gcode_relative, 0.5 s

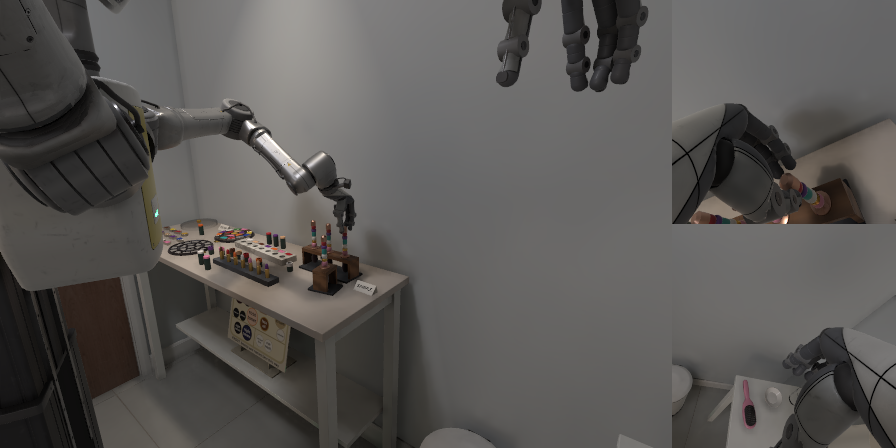R 500 -454 1337, 0 0 -100, 100 0 0, 104, tips 9 -10 133, 25 112 135, 7 113 135, -11 113 131. L 648 300 972, 0 -2 -100, -81 -59 1, 21, tips 16 -33 134, 25 -70 135, 7 -70 135, -11 -46 60. Base. Camera 169 -697 1298, 39 88 -27, 91 -42 -2

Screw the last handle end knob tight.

T1 G91 G1 X0.0 Y-0.4 Z-0.1
T2 G91 G1 X1.2 Y-0.6 Z-0.3 A0.2 B-0.2 C57.1 S14.3
T2 M100 (thumb) 1.0 -3.4 -0.1
T2 M100 (index) 0.0 4.2 -0.2
T2 M100 (middle) 0.0 3.5 -0.1
T2 M100 (ring) 0.0 3.0 10.7
